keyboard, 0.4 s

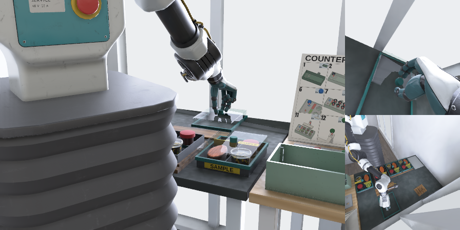R 174 388 1371, 0 100 0, 68 0 73, 34, tips 15 22 125, 24 71 126, 6 70 126, -10 41 66, -21 39 60. Base. Camera 439, -1 28 96, 100 2 0

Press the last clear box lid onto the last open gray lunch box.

> f2 x2 thumb 0 -2 1 index 0 1 1 middle 0 2 0 little 0 -1 0
